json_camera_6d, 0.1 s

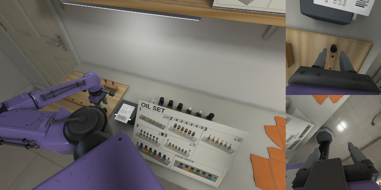R 375 301 135, 0 64 77, 60 61 -51, 94. L -242 65 738, 0 65 76, -36 71 -60, 42. Base. Head 53 50. Camera 1539, 0 -64 -77
{"right": {"position": [0.375, 0.301, 0.135], "rotation": [0.799, -0.460, 0.387, 0.601, 0.612, -0.514], "gripper": 0.094}, "left": {"position": [-0.242, 0.065, 0.738], "rotation": [0.932, 0.275, -0.237, -0.363, 0.713, -0.600], "gripper": 0.042}, "base": [0.000, 0.000, 0.000], "head": [0.926, 0.872]}

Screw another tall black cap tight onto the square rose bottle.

{"right": {"position": [0.376, 0.301, 0.135], "rotation": [0.799, -0.460, 0.387, 0.601, 0.612, -0.514], "gripper": 0.094}, "left": {"position": [-0.243, 0.070, 0.745], "rotation": [0.933, 0.273, -0.233, -0.359, 0.715, -0.600], "gripper": 0.042}, "base": [0.000, 0.000, 0.000], "head": [0.925, 0.872]}
